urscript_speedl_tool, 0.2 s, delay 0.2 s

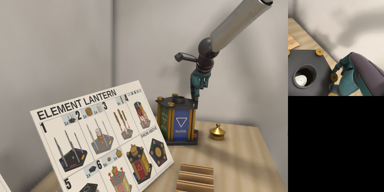R 218 288 1083, 0 100 0, 1 0 100, 19, tips 12 20 124, 18 63 127, 7 45 71, -10 42 64, -21 41 57. Base. Camera 1255, 1 26 97, 100 -3 0

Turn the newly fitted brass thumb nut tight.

speedl(in_tool([0.000, 0.000, 0.000, 0.00, 0.00, 0.00]), a=5)
rq_move(248)
set_thumb([0.020, 0.025, 0.001])
set_index([-0.012, -0.021, -0.004])
set_middle([0.000, 0.000, 0.000])
set_ring([0.000, 0.000, 0.000])
set_little([0.000, 0.000, 0.000])
set_base([0.000, 0.000, 0.00])
